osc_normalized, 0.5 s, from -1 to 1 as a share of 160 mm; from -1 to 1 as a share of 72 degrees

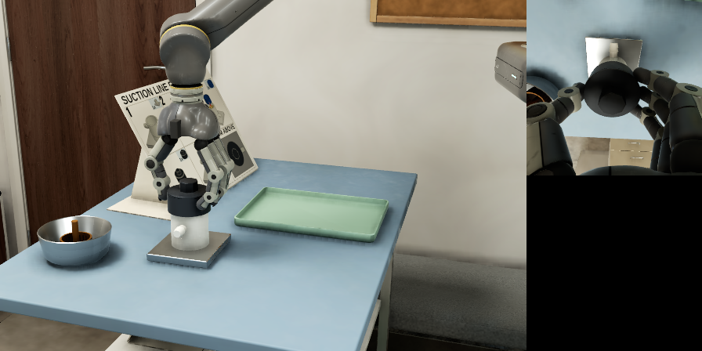R 743 120 971, -1 0 -100, -98 19 1, 75, tips 0 -53 175, 30 35 177, 0 45 178, -30 35 177. Base. Camera 495 1315 1394, 9 -95 -31, -100 -9 1

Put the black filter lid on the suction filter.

[0.007, 0.006, -0.001, 0.001, 0.000, -0.577, 0.21, 0.000, 0.000, 0.000, 0.000, 0.000, 0.000, 0.000, 0.000, 0.000, 0.000, 0.000, 0.000, 0.000, 0.000, 0.000]
